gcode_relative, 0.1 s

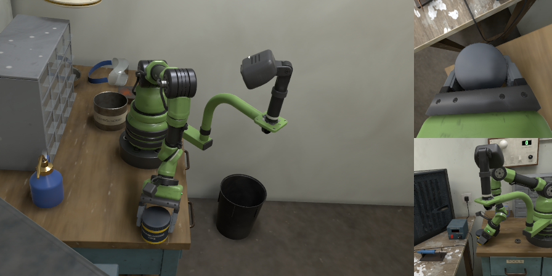R 209 251 31, 50 31 -81, 53 -85 0, 69. Camera 705 682 779, -68 -45 -58, -63 76 15

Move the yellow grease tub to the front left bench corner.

G91 G1 X-2.8 Y-2.2 Z7.9 A0.0 B0.0 C0.0 S59.3
